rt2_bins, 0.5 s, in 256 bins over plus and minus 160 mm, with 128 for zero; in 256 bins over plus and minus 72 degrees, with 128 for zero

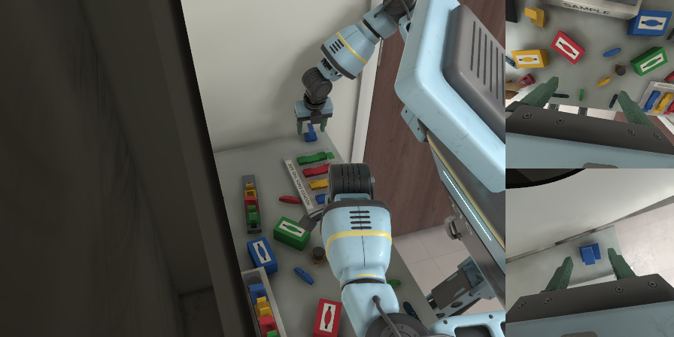R 264 -634 48, 0 -19 -98, -100 3 -1, 65. L 359 -70 189, 0 0 -100, 0 -100 0, 110. Base. Camera 599 478 1012, -9 -71 -70, -98 18 -6

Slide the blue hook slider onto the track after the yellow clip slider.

0 128 128 122 128 128 128 232 128 128 128 128 128 128 0 128 128 128
